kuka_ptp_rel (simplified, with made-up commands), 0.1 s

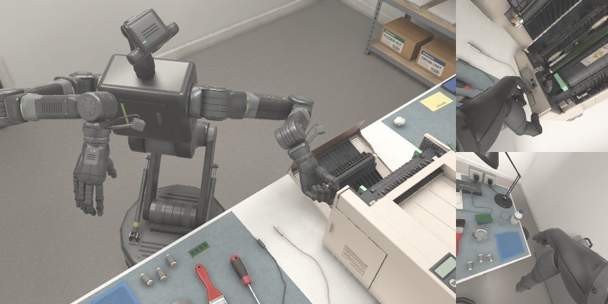R joints 125 13 -80 91 -98 98 -104, 475 29 386, 0 0 -100, 100 0 0, 96, tips 15 -12 123, 21 106 124, 4 106 125, -13 107 122, -28 104 102. L joints -46 52 76 136 42 -81 -132, 294 627 258, 69 72 5, -3 -3 100, 29, tips 16 -19 107, 15 -81 109, 6 -44 74, -10 -40 66, -21 -39 59. Torso joints 221. Camera 1076 442 1264, -66 -11 -74, -16 99 0

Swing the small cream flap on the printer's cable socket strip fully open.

R: PTP_REL {A1 -0.01, A2 0.08, A3 0.01, A4 0.08, A5 0.01, A6 -0.01, A7 0.00}
L: PTP_REL {A1 -0.06, A2 -0.20, A3 0.08, A4 0.32, A5 -0.01, A6 -0.11, A7 0.05}
L: GRIP(14.1)
